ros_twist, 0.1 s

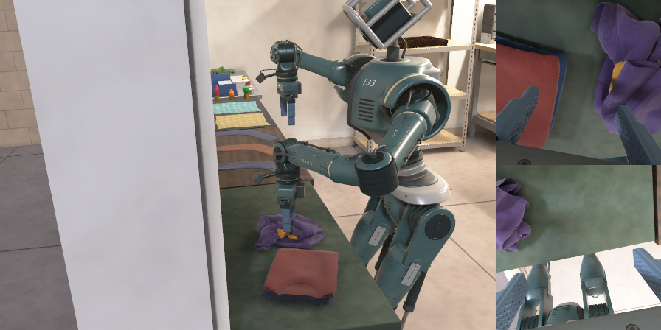R 326 -132 1123, 0 0 -100, 0 -100 0, 110. L 396 194 910, 0 -1 -100, -36 -93 1, 80. Base. Camera 654 1480 1555, -11 -93 -34, -99 13 -5

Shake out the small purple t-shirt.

right_twist: {linear: {x: 0.000, y: 0.000, z: 0.000}, angular: {x: 0.00, y: 0.00, z: 0.00}}
right_gripper: {position: 0.110}
left_twist: {linear: {x: -0.001, y: -0.007, z: -0.029}, angular: {x: -0.02, y: -0.03, z: 0.01}}
left_gripper: {position: 0.040}
cmd_vel: {linear: {x: 0.000, y: 0.000}, angular: {z: 0.00}}
